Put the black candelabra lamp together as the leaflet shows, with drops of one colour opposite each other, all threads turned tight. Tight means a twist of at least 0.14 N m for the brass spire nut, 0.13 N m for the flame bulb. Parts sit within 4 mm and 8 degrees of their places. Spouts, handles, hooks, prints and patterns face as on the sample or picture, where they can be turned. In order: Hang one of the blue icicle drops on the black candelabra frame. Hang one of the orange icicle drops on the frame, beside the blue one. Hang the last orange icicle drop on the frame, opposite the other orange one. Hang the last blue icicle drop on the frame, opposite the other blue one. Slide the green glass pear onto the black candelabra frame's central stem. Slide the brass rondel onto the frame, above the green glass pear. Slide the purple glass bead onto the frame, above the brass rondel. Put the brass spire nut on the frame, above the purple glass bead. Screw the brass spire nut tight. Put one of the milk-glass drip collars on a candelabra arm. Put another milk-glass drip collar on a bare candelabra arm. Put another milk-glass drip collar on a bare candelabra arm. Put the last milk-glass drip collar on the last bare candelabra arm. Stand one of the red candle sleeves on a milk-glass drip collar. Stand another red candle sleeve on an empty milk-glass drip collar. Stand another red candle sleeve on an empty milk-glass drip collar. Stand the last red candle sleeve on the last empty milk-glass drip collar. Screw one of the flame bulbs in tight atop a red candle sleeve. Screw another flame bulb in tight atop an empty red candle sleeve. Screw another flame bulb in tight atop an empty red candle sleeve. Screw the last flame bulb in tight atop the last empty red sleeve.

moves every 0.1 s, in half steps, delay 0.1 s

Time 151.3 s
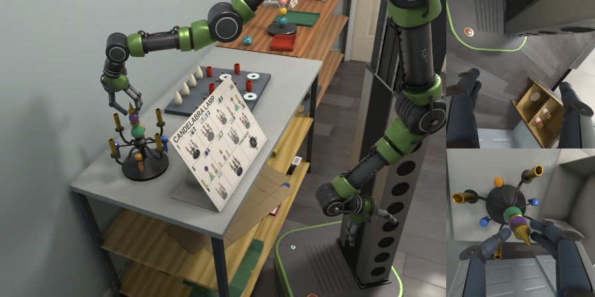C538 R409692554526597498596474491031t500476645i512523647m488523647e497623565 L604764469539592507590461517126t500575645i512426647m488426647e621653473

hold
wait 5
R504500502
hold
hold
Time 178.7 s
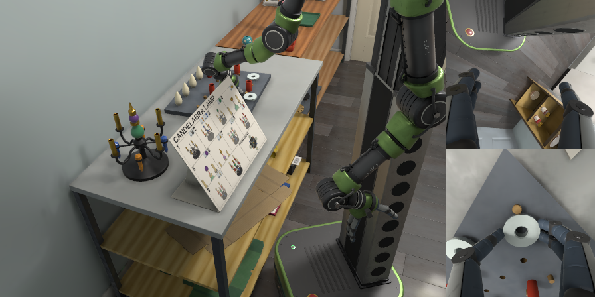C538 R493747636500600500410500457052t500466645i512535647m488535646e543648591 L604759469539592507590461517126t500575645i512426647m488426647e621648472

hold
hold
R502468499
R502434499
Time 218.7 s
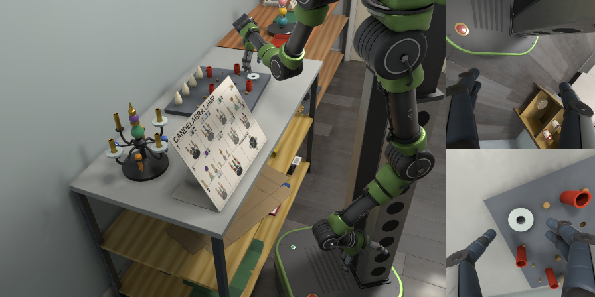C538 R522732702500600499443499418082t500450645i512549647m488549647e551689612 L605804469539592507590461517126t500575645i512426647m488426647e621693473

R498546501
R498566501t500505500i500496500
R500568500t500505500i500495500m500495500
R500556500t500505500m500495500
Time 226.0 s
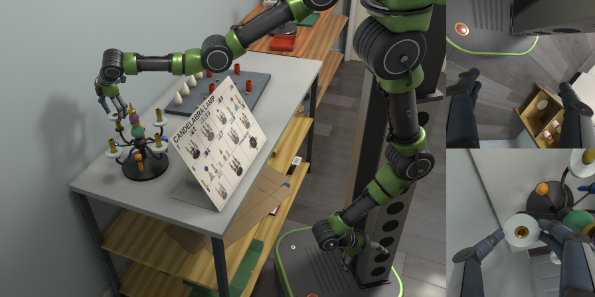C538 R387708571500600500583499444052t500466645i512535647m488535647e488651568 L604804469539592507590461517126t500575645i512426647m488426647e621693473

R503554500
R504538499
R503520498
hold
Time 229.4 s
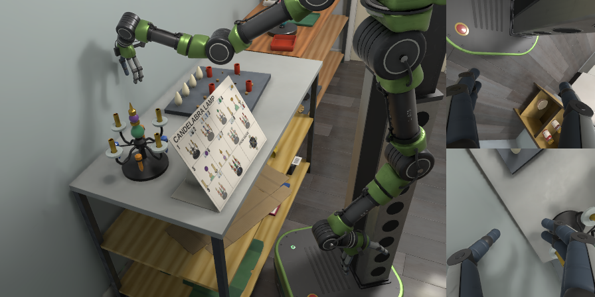C538 R399694623500600499565499424068t500457645i512542647m488542647e493656592 L604804469539592507590461517126t500575645i512426647m488426647e621693473

R584496620500516500500
R592494613501514502500
R601494606500512500500
R610494597502510499500
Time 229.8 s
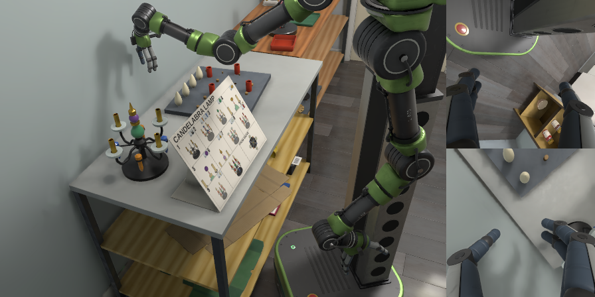C538 R412693644500600499557499418068t500457645i512542647m488542647e500662601 L604804469539592507590461517126t500575645i512426647m488426647e621693473

R616494589502508499500
R623494579502508499500
R628494569500506500500
R635494559
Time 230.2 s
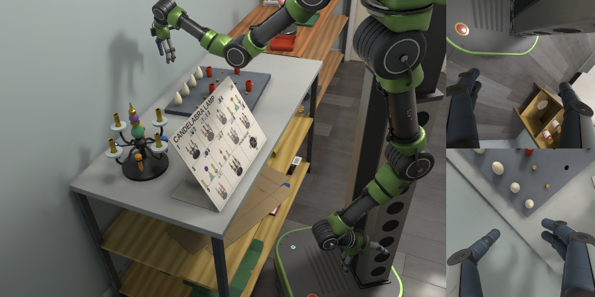C538 R430693660500600500553500415068t500457645i512542647m488542647e510670607 L604804469539592507590461517126t500575645i512426647m488426647e621693473

R640498548
R642502538
R636520530502498499500
R625548523
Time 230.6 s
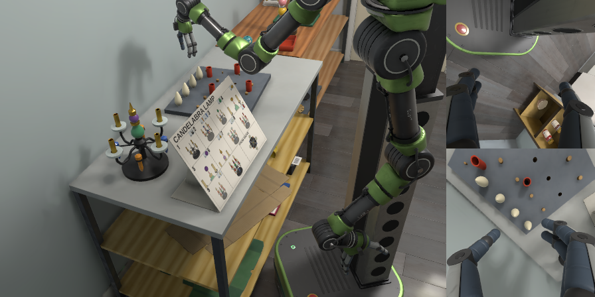C538 R452693669499600500552500414068t500457645i512542647m488542647e523678609 L604804469539592507590461517126t500575645i512426647m488426647e621693473

R599582519
R566612512
R535630506
R516640500
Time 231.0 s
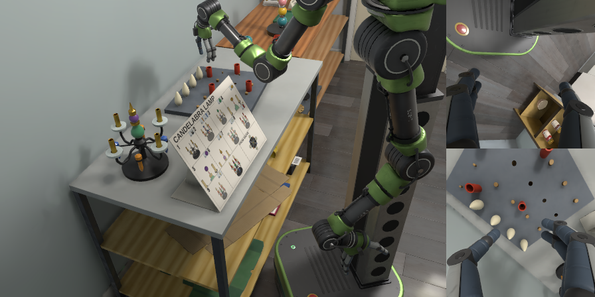C538 R470704673500600500552500415068t500457645i512542647m488542647e536687605 L604804469538592507590461517126t500575645i512426647m488426647e621693473

R506632498
R503610498
R503576498
R503542498
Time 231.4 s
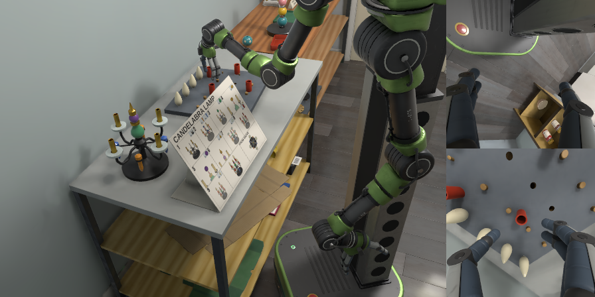C538 R472726673500600500552500415068t500457645i512542647m488542647e542690601 L604804469539592507590461517126t500575645i512426647m488426647e621693473

hold
hold
hold
hold
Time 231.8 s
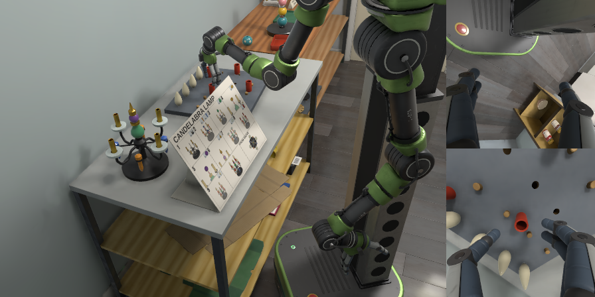C538 R472732673500600500552500415068t500457645i512542647m488542647e543691600 L604804469539592507590461517126t500575645i512426647m488426647e621693473

R500518497t500508500i500492500m500492500
R500538497t500512500i500488500m500488500
R500552497t500512500i500488500m500488500
R502552499t500501500i500499500m500499500
R502542499t500505499i500496499m500496499
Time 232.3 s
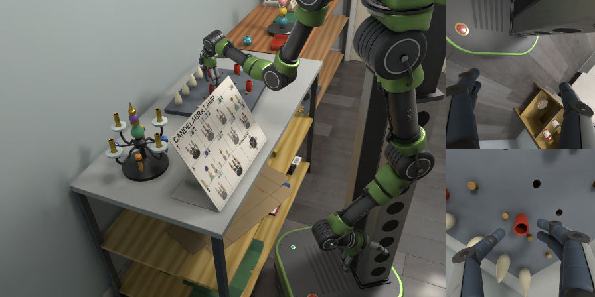C538 R472736673500600500552500415052t500465646i512534647m488534647e543691599 L604804469539592507590461517126t500575645i512426647m488426647e621693473

R502530499t500501500i500499500m500499500
R502516499t500505499i500495499m500495499
Rt500507499i500494499m500494499
Rt500501500i500499500m500499500
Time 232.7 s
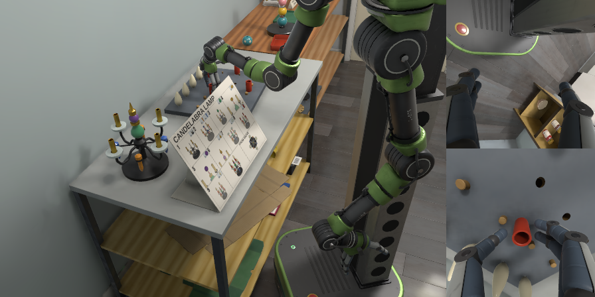C538 R471743673500600500552500415043t500470645i512530646m488530646e544691599 L604804469539592507590461517126t500575645i512426647m488426647e621693473

Rt500503500i500497500m500497500
Rt500498501i500501501m500501501
Rt500503500i500498500m500498500
Rt500504500i500496500m500496500
Rt500504500
Rt500504500i500495500m500495500
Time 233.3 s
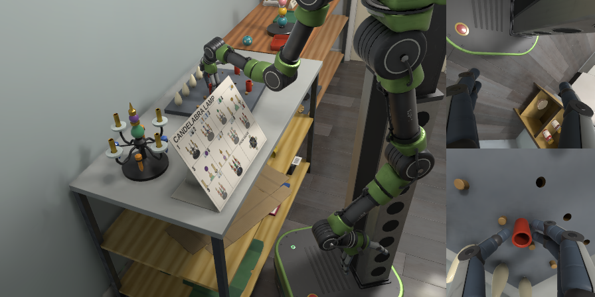C538 R471743673500600500552500415034t500475645i512526646m488526646e544691599 L604804469539592507590461517126t500575645i512426647m488426647e621693473

Rt500504500i500496500m500496500
Rt500504500i500496500m500496500
Rt500504500i500496500m500496500
Rt500504500i500496500m500496500
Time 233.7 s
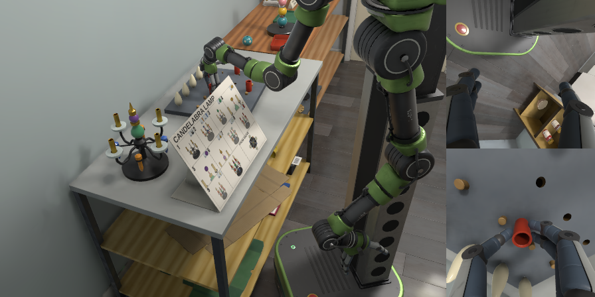C538 R471743673500600500552500415024t500480645i512521646m488521646e544691599 L604804469539592507590461517126t500575645i512426647m488426647e621693473

Rt500499500i500501500m500496500
Rt500501500i500499500m500499500
Rt500505498i500496499m500497499
Rt500508497i500494498m500496498
Rt500506498i500496499m500497499
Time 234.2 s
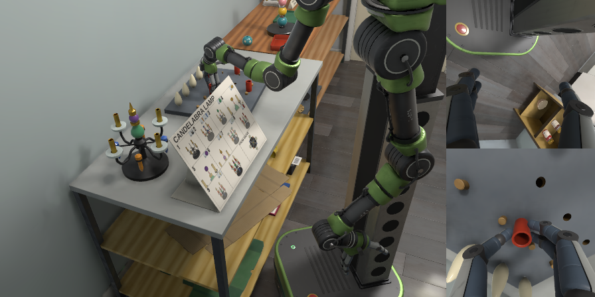C538 R471743673500600500552500415021t500481645i512519647m488518647e544691599 L604804469539592507590461517126t500575645i512426647m488426647e621693473

Ri500495499m500496499
hold
Rt500506498
Ri500495498m500495498
hold
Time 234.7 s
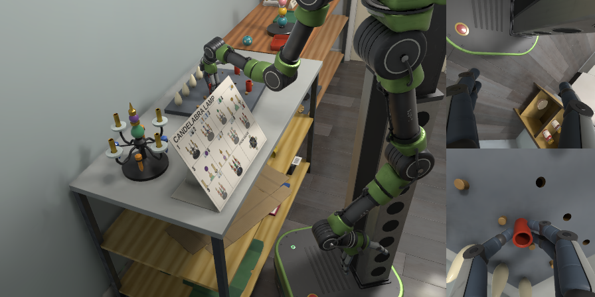C538 R471743673500600500552500415020t500482645i512519647m488518646e544691599 L604804469539592507590461517126t500575645i512426647m488426647e621693473

Ri500494498
R502494499
R502470499
R502438499
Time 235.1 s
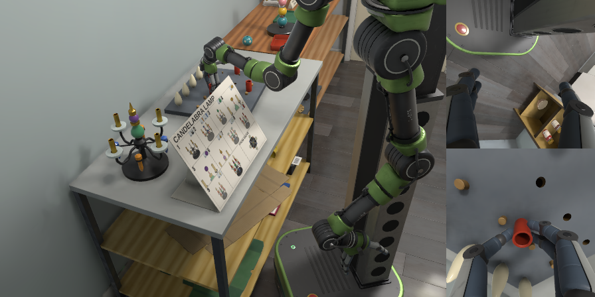C538 R471743673500600500552500415020t500482645i512519646m488518646e544691599 L604804469539592507590461517126t500575645i512426647m488426647e621693473

R502402499
R503378498
R502364499
R502358499t500508498m500494498
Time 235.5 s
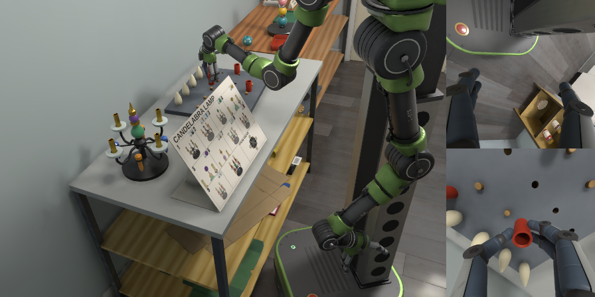C538 R472727673500600500552500415020t500482645i512519646m488518646e543691600 L604804469539592507590461517126t500575645i512426647m488426647e621693473

R502358499i500493498
R502358499
R493360495
R478364492t500508497
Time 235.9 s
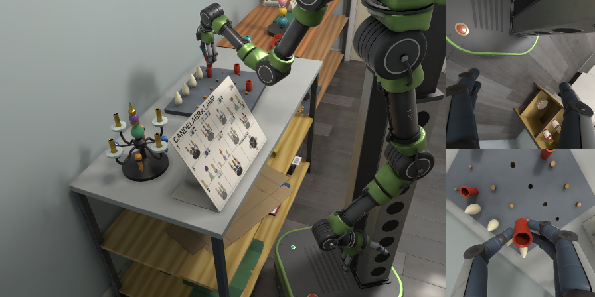C538 R471704673499600500552501415019t500482645i512519646m488518646e538688604 L604804469539592507590461517126t500575645i512426647m488426647e621693473

R446388484
R413418474499502498500
R388454464
R374480459497504500500
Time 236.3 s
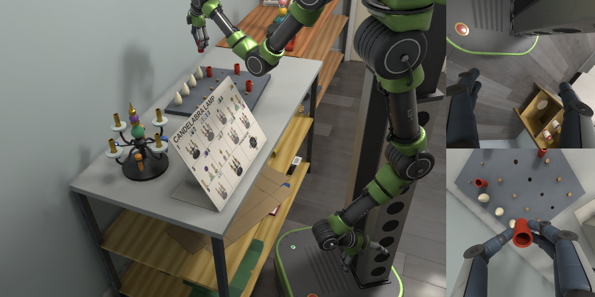C538 R462687670500600500552500414019t500482645i512519646m488518646e528681610 L604804469539592507590461517126t500575645i512426647m488426647e621693473

R372496451
R374504444
R378504433500498500500
R384504424
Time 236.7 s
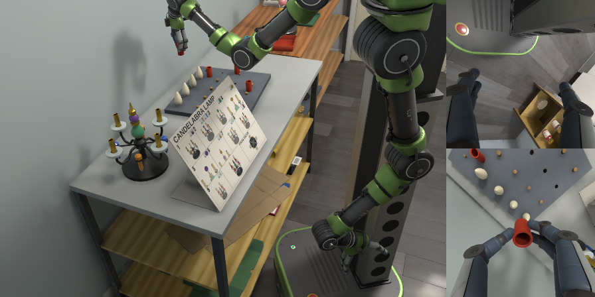C538 R443686664501600499551498414019t500482645i512519646m488518646e515673609 L604804469539592507590461517126t500575645i512426647m488426647e621693473

R389504417500496500500
R394506410500496500500
R399506404500494500500
R405506399500492500500
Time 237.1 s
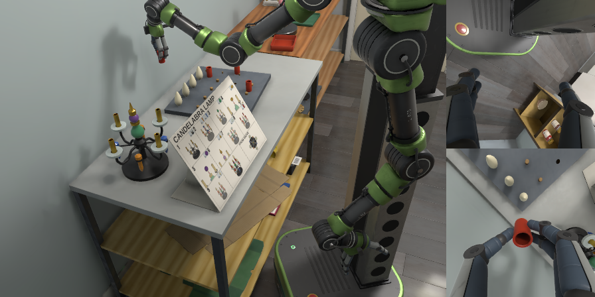C538 R421688649502600498552498415019t500482645i512519646m488518646e504665604 L604804469539592507590461517126t500575645i512426647m488426647e621693473

R413504393498490501500
R419504388498488501500
R426504380498488501500
R433506377501488502500
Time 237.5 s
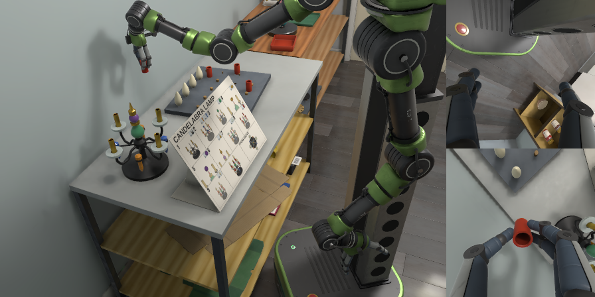C538 R406689631502600498557497418019t500482645i512519646m488518646e496658597 L604804469539592507590461517126t500575645i512426647m488426647e621693473

R440504372501486502500
R447506371500486500500
R453504366500484500500
R462506364500484500500
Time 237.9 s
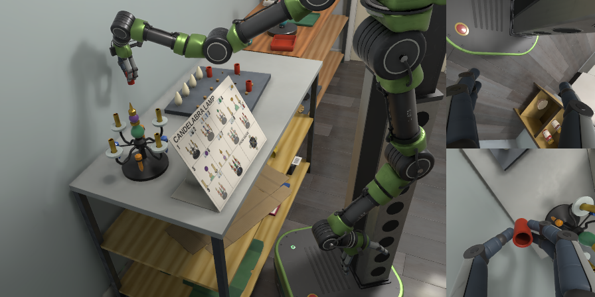C538 R396690610503600498563497423019t500482645i512519646m488518646e490653587 L604804469539592507590461517126t500575645i512426647m488426647e621693473

R468506362498482501500
R475506362498482501500
R482504361498482501500
R487506360500480500500
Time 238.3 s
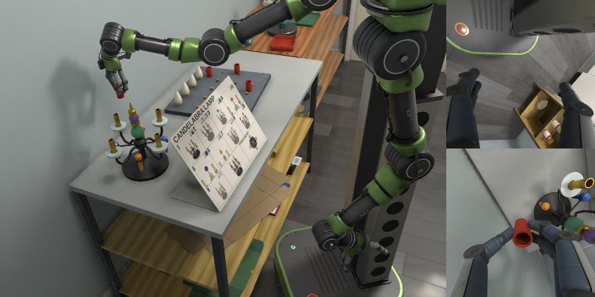C538 R390692588503600498571497430019t500482645i512519646m488518646e487649577 L604804469539592507590461517126t500575645i512426647m488426647e621693473

R494506360500480500500
R499506360500480500500
R507506360498480501500
R512506360498480501500
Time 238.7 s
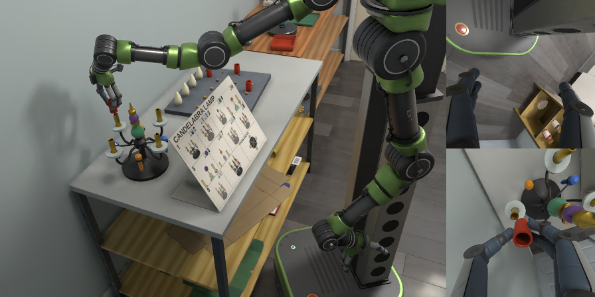C538 R388693567503600499578497437019t500482645i512519646m488518646e486647566 L604804469539592507590461517126t500575645i512426647m488426647e621693473

R515506361498478501500
R519506366500478500500
R520504383500482500500
R518504407500486500500
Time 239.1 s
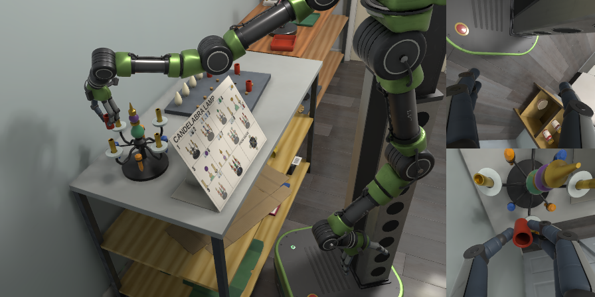C538 R390694541503600499586497448019t500482645i512519646m488518646e487646555 L604804469539592507590461517126t500575645i512426647m488426647e621693473

R511500443
hold
hold
R503498500
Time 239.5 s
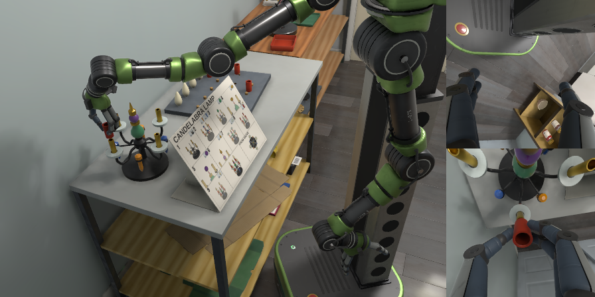C538 R392695532503600499588497452019t500482645i512519646m488518646e488645549 L604804469539592507590461517126t500575645i512426647m488426647e621693473

hold
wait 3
R504498502
hold
hold
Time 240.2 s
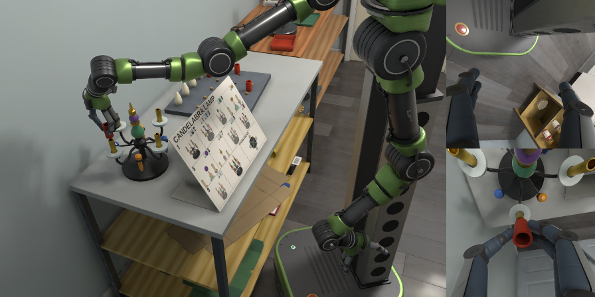C538 R392695532503600499588497452019t500482645i512519646m488518646e488645549 L604804469539592507590461517126t500575645i512426647m488426647e621693473

hold
R502506503500498500500
R500514503503498500500
R500520503
R501518502
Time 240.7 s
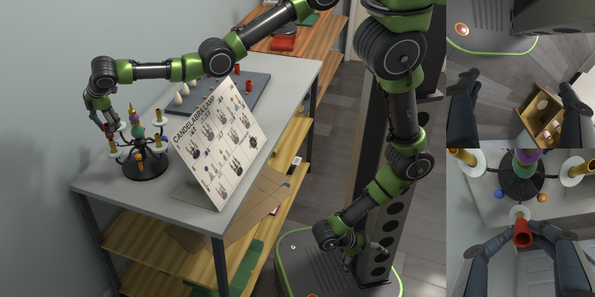C538 R392696532503600500588497453019t500482645i512519646m488518646e489645550 L604804469539592507590461517126t500575645i512426647m488426647e621693473

R503518500
R503518500
R503528500
R503540500
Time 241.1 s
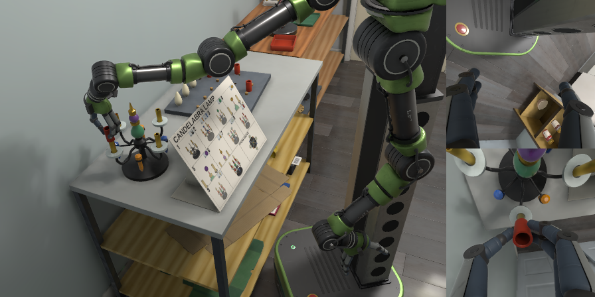C538 R392699532503600500588498453019t500482645i512519646m488518646e488645549 L604804469539592507590461517126t500575645i512426647m488426647e621693473

R503550500
R504552502
R504544502
R502532503
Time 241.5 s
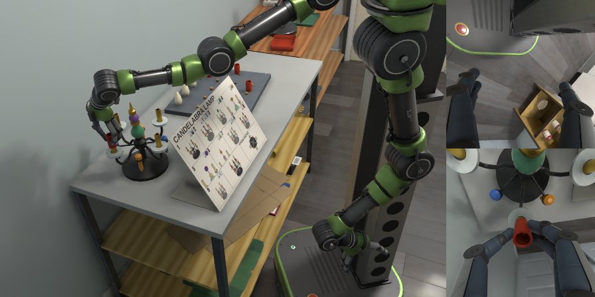C538 R392707532503600500588498453019t500482645i512519646m488518646e488644549 L604804469539592507590461517126t500575645i512426647m488426647e621693473

R501518502
hold
R503500500t500507498i500492497
hold
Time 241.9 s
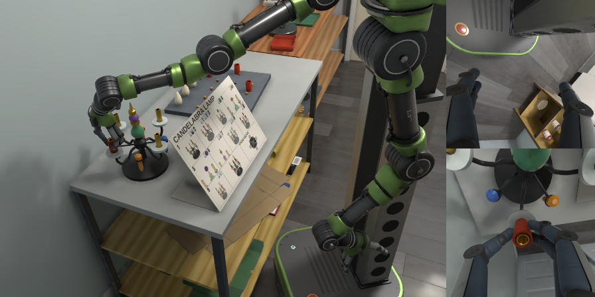C538 R392712532503600500588498453019t500482645i512519646m488518646e487642549 L604804469539592507590461517126t500575645i512426647m488426647e621693473

hold
hold
Rt500504499i500496499m500497499
Rt500501500i500500501m500500501
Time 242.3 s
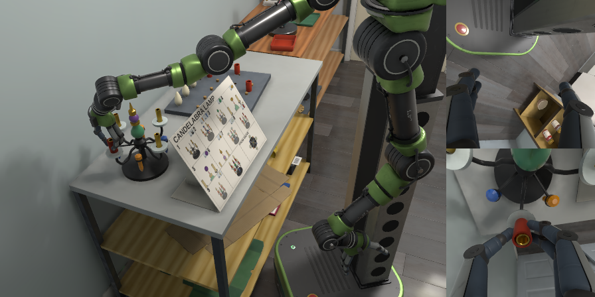C538 R392712532503600500588498453019t500482645i512519646m488518646e488643549 L604804469539592507590461517126t500575645i512426647m488426647e621693473

Rt500499500i500502500m500502500
Rt500497500i500503500m500503500
Rt500496499i500503499m500504499
Rt500491500i500508500m500508500
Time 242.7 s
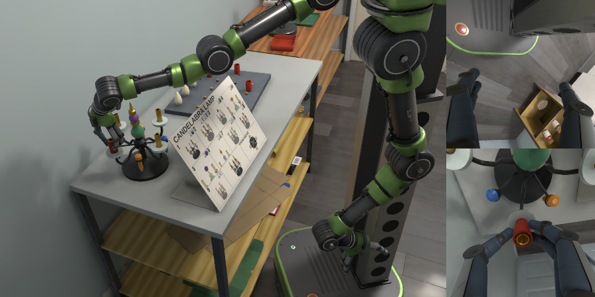C538 R392711532503600500588498453023t500480645i512521647m488520646e488643549 L604804469539592507590461517126t500575645i512426647m488426647e621693473

Rt500489500i500509500m500510500
hold
hold
Ri500502500
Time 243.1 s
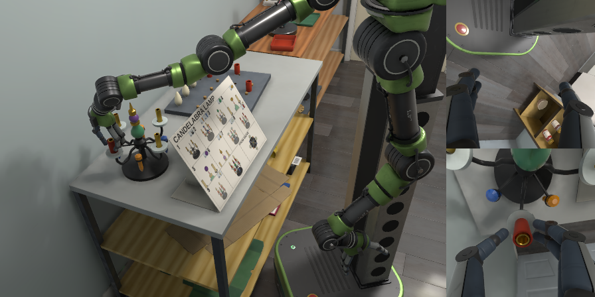C538 R392712532503600500588498453042t500470645i512529646m488529646e488643549 L604804469539592507590461517126t500575645i512426647m488426647e621693473

R504480502
R504450502
R508414507
R517386515
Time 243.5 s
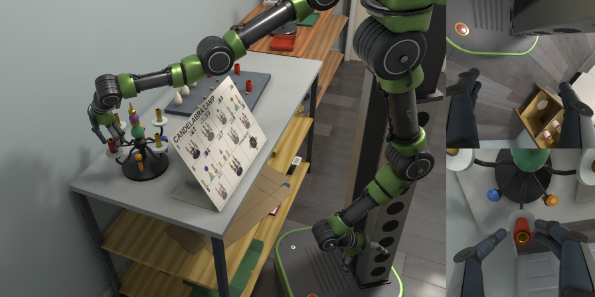C538 R392709532503600500588498453045t500468645i512531646m488531646e488644549 L604804469539592507590461517126t500575645i512426647m488426647e621693473

R533382535500506500500
R554396559500514500500
R573428583500522500500
R585464598500530500500
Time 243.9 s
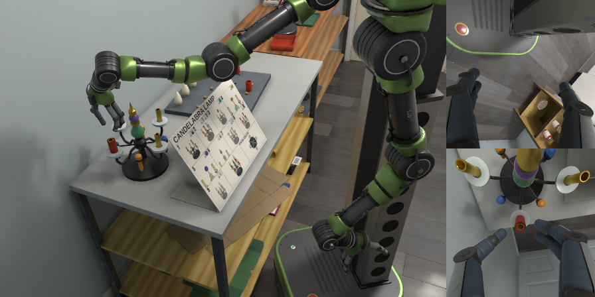C538 R396691536502600500587498451046t500468645i512531646m488531646e491651552 L604804469539592507590461517126t500575645i512426647m488426647e621693473

R593498608500532497500
R594520609500532497500
R594532609502530499500
R594536609502530499500
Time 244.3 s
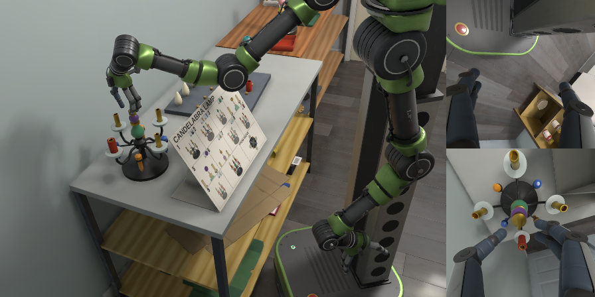C538 R410687553502600499578498437046t500468645i512531646m488531646e500666559 L604804469539592507590461517126t500575645i512426647m488426647e621693473

R595538608502530499500
R595538608502530499500
R594538609502530499500
R593538608502530499500
